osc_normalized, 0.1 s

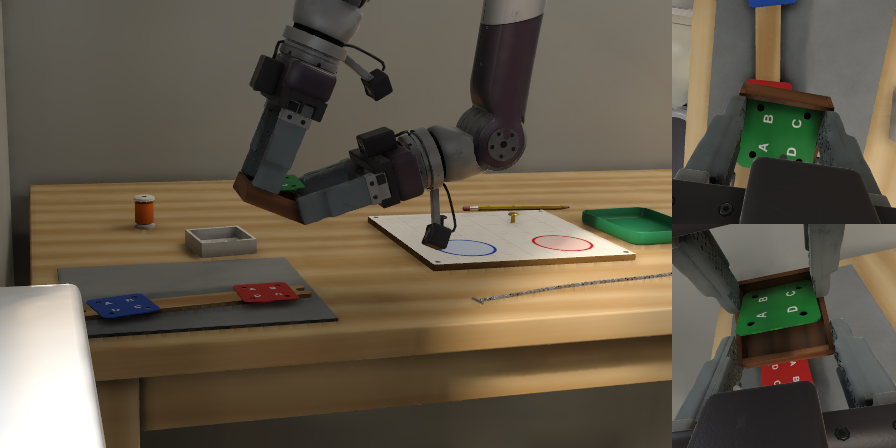R 547 8 103, 66 69 -30, 72 -70 -1, 71. L 577 39 134, 25 26 -93, 72 -69 0, 59. Camera -19 883 335, 50 -83 -24, -85 -52 3

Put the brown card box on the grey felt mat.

[0.000, 0.000, 0.000, 0.000, 0.000, 0.000, -0.30, -0.002, -0.004, -0.001, 0.000, 0.000, 0.007, -0.57]
